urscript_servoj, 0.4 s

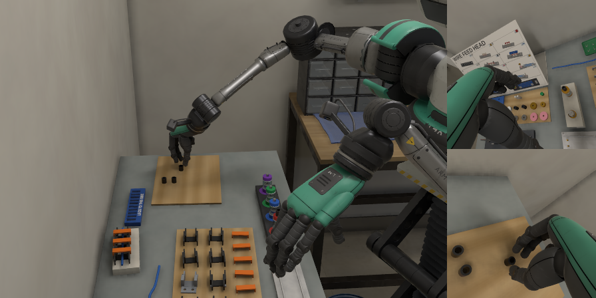R joints 99 80 -123 85 -129 62 -79, 440 -615 42, 0 0 -100, 23 -97 0, 17, tips 15 30 125, 23 63 126, 6 63 125, -10 41 66, -22 39 59. L joints 66 34 -32 101 42 -103 34, 564 191 321, 0 0 -100, -100 0 0, 96, tips 15 12 123, 21 -106 124, 4 -106 125, -13 -107 122, -28 -104 102. Torso joints 283. Base. Camera 958 721 827, -39 -79 -47, -90 44 0
servoj([1.7281, 1.3930, -2.1499, 1.4757, -2.2471, 1.0740, -1.3710]) # right
rq_move(209) # right
set_thumb([0.015, 0.030, 0.125]) # right
set_index([0.023, 0.063, 0.126]) # right
set_middle([0.006, 0.063, 0.125]) # right
set_ring([-0.010, 0.041, 0.066]) # right
set_little([-0.022, 0.039, 0.059]) # right
servoj([1.1580, 0.5911, -0.5611, 1.7644, 0.7328, -1.7981, 0.5899]) # left
rq_move(0) # left
set_thumb([0.015, 0.012, 0.123]) # left
set_index([0.021, -0.106, 0.124]) # left
set_middle([0.004, -0.106, 0.125]) # left
set_ring([-0.013, -0.107, 0.122]) # left
set_little([-0.028, -0.104, 0.102]) # left
set_torso([0.283])
set_base([0.000, 0.000, 0.0000])

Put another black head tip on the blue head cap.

servoj([1.6857, 1.3605, -2.1598, 1.4413, -2.2469, 1.0332, -1.3372]) # right
set_ring([-0.010, 0.041, 0.065]) # right
